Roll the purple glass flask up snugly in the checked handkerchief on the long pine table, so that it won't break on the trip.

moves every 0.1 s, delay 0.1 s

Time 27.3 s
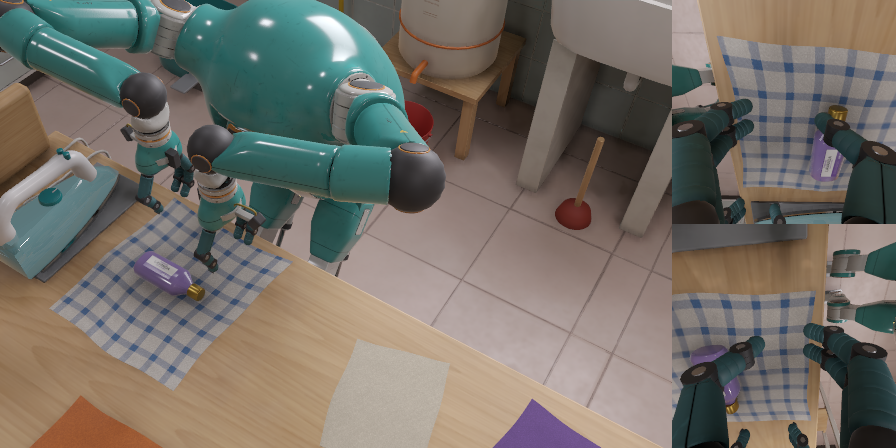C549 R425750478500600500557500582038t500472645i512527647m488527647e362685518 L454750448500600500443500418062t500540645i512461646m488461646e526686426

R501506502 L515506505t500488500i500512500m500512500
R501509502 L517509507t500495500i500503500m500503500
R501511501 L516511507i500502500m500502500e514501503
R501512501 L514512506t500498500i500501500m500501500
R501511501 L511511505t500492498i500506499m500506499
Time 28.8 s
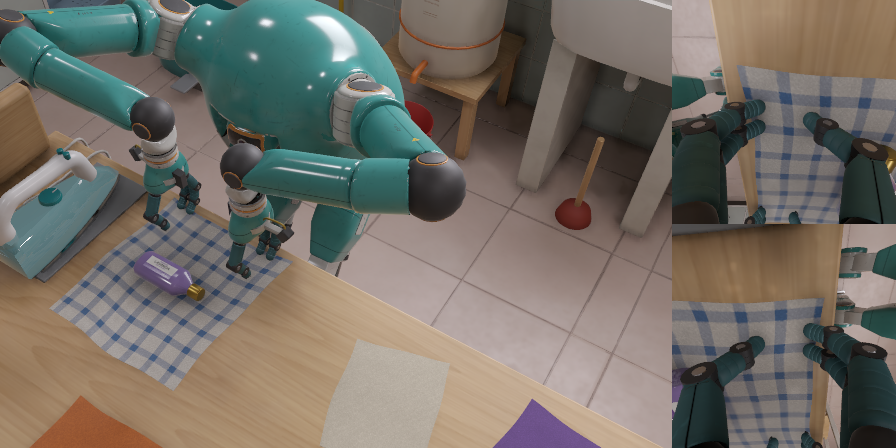C549 R426763479500600500557500582038t500472645i512527647m488527647e362691515 L465763452500600500443500418037t500528645i512474646m488473646e534691426

hold
R499502498t500505500i500495500m500495500 L499503499t500495500i500504500m500504500
R498503498 L499504498
R498503497t500505500i500495500 L499504497t500495500
R498503497t500505500i500495500m500495500 L499504497t500495500i500504500m500504500
R498503497t500505500i500495500m500495500 L499504497m500504501
R497503497t500505500i500495500 L499504498t500496501i500503501
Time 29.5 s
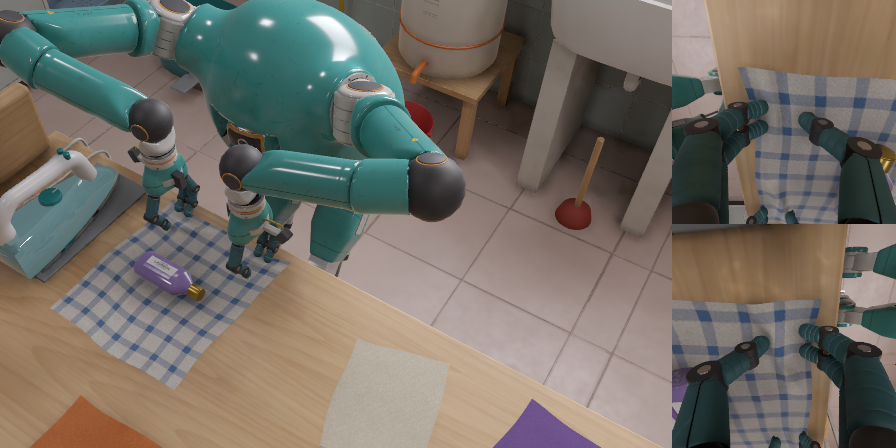C549 R426763478500600500557500582028t500477645i512522646m488523646e361691514 L464763451500600500443500418029t500523645i512477646m488477646e534691426

R497503497t500505500i500495500m500496500 L499504498t500496501i500503501m500504501
Rt500505500i500496500m500496500 L499504497t500496500i500504500m500504500
R498503498t500505500i500496500 L499504497t500495500i500505500m500505500
R498503498t500505500i500496500m500496500 L499504498t500495500m500505500
R498503498t500505500i500496500 L499504498t500495500i500504500m500504500
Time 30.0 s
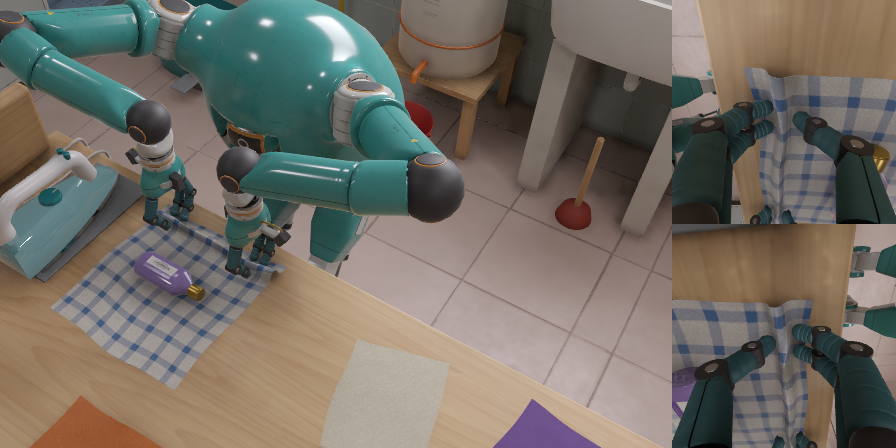C549 R425763477500600500557500582015t500484645i512515646m488516646e361691515 L463763450500600500443500418018t500517645i512482646m488482646e533691425

R498503498t500505500i500496500m500496500 L499504498t500495500i500504500m500504500
R498503498t500505500i500496500 L499504498t500496500i500504500m500504500
R498503498t500505500i500496501m500496501 L499504498t500496501i500504501m500504501
R498503498t500505500i500496501 L499504498t500496501i500503501m500504501
R498503499t500505500i500495500m500496500 L499504498t500496501i500504501m500504501
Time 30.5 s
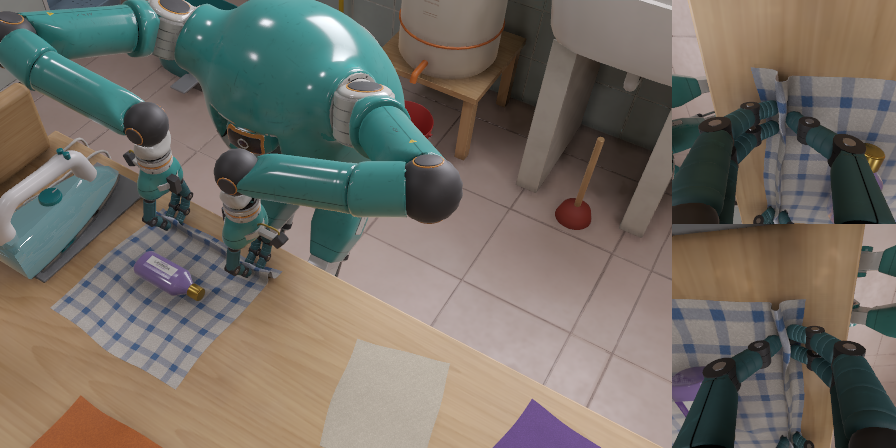C549 R424763476500600499557501582004t500490645i512510646m488512646e361692515 L462763448500600500443500418004t500510645i512488646m488489646e533691425

R498503498t500505500i500495500m500495500 L499504497t500495500i500505500m500505500
R497503498t500505500i500495500 Lt500495500i500505500m500505500
R498504498t500501500i500499500m500495500 L500505498t500499500i500506500m500506500
R498503498m500494500 L500504497i500501499m500506499
R497496497t500500499m500494499 L498497496t500492496i500506497m500506497
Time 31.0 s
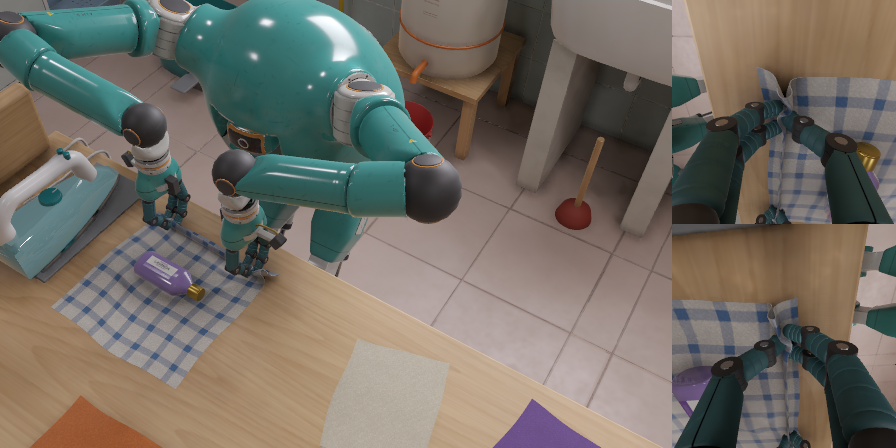C549 R423763475500600500557500582000t500494646i512507648m488508647e361692515 L462763448500600500443500418000t500506646i512491648m488493648e532691425

R495487494t500503499i500497499m500498499 L497488494t500482491i500513494m500512494
R493480492t500512494i500491496m500492496 L494481491t500474485i500519491m500518490
R493479491t500521488i500484492m500486492 L494479490t500473484i500519491m500521489
R495487494t500527484i500480489m500480489 L496487493
R498495497t500526484
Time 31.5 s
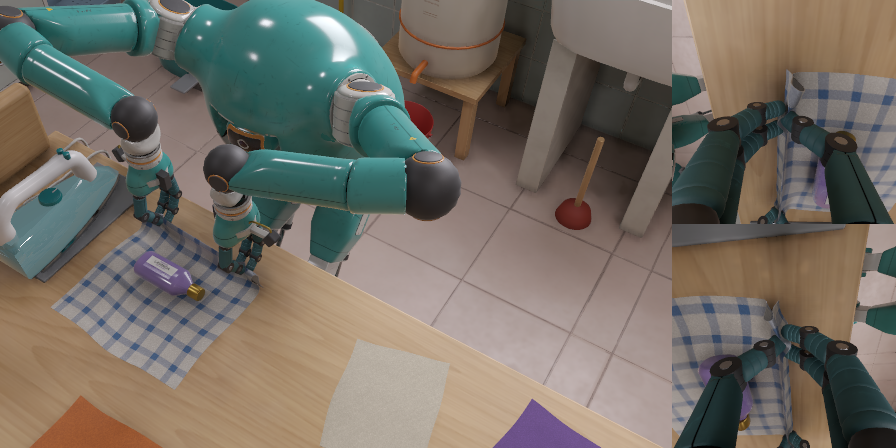C549 R421756472500600500558500582000t500494646i512505647m488505647e361690516 L460756444500600500443500418000t500505646i512493646m488494647e532689426

hold
hold
hold
hold
R492491490 L493490489e496494501
R485481480 L486481478e490492501
